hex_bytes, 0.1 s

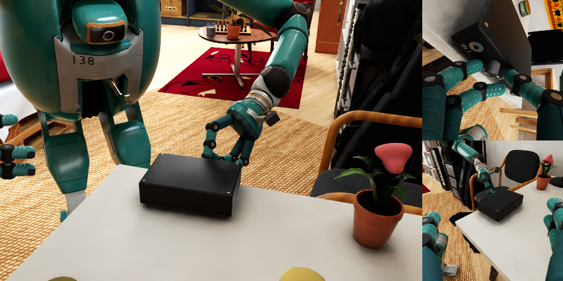R -260 234 449, 84 16 52, 53 -2 -85, 126, tips 0 -75 146, 12 74 147, -12 74 147. L 17 366 631, -55 45 -70, -60 -80 -5, 11, tips 0 22 146, 12 -20 147, -12 8 133. Camera 400, 1 46 89, 100 -2 0

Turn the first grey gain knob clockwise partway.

800800800800800800000800800800800800800800800800800800800800800800FFF8007C080080084D7E6800800800
